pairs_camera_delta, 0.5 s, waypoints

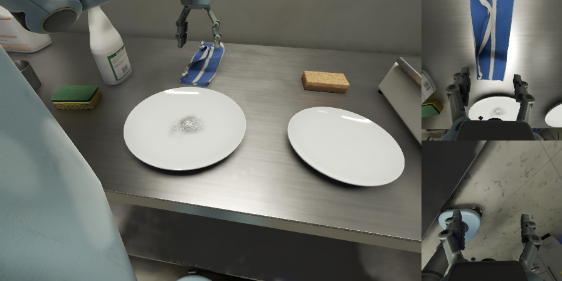R 573 397 178, 0 68 73, 58 60 -55, 104. L -31 -267 556, 0 68 73, 97 18 -16, 84. Camera 1214, 0 -68 -73

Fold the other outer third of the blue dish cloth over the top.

R: position x=+0 y=+0 z=+0 | L: position x=-5 y=-115 z=+107 rotation rx=+17.7 ry=-1.5 rz=+1.7 grip=-26
